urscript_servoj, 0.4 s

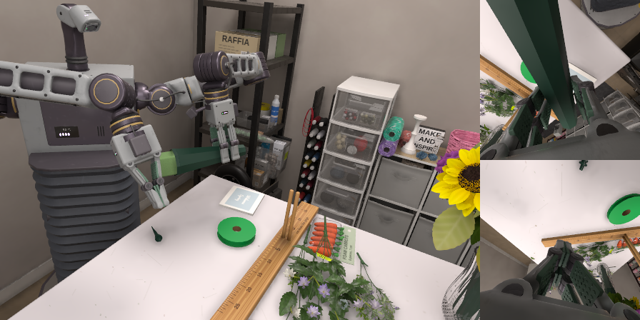R joints 118 1 -101 77 -86 59 -116, 624 218 192, 50 33 -80, -33 93 18, 0. L joints 19 108 6 129 104 -96 -44, 406 412 183, 18 18 -97, -97 -15 -21, 46. Torso joints 297. Camera 1191 197 581, -85 28 -46, 27 96 9
servoj([2.0584, 0.0243, -1.7593, 1.3421, -1.5086, 1.0370, -2.0312]) # right
rq_move(255) # right
servoj([0.3295, 1.8813, 0.1013, 2.2431, 1.8202, -1.6809, -0.7639]) # left
rq_move(150) # left
set_torso([0.297])

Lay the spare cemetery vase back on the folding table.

servoj([2.0640, 0.0168, -1.7637, 1.3420, -1.5110, 1.0453, -1.9861]) # right
rq_move(221) # right
servoj([0.3425, 1.8711, 0.0767, 2.2306, 1.8123, -1.6838, -0.7526]) # left
rq_move(172) # left
